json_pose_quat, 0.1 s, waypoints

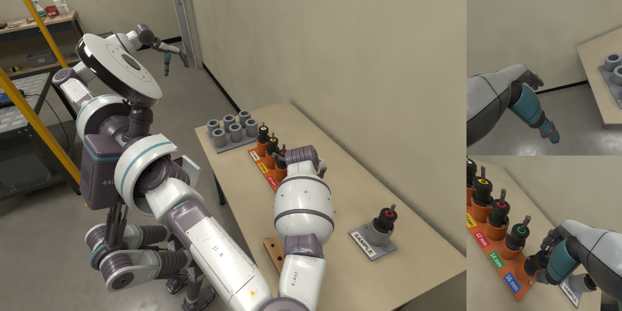R 530 -421 165, -1 -2 -100, 100 7 -1, 56, tips 21 20 153, 34 95 154, 9 96 155. L 603 587 330, 0 0 -100, -100 0 0, 119, tips 22 14 152, 30 -130 154, 6 -130 154. Camera -47 -740 916, 44 59 -68, 74 -66 -10
{"right": {"position": [0.530, -0.421, 0.165], "rotation": [0.004, 0.684, 0.730, -0.009], "gripper": 0.056, "thumb": [0.021, 0.020, 0.153], "index": [0.034, 0.095, 0.154], "middle": [0.009, 0.096, 0.155]}, "left": {"position": [0.603, 0.587, 0.330], "rotation": [0.000, 0.707, -0.707, 0.001], "gripper": 0.119, "thumb": [0.022, 0.014, 0.152], "index": [0.030, -0.130, 0.154], "middle": [0.006, -0.130, 0.154]}}

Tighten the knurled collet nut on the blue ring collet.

{"right": {"position": [0.532, -0.421, 0.166], "rotation": [0.000, 0.365, 0.931, -0.002], "thumb": [0.022, 0.020, 0.153], "index": [0.034, 0.096, 0.154], "middle": [0.009, 0.096, 0.154]}, "left": {"rotation": [0.000, 0.707, -0.707, 0.000]}}
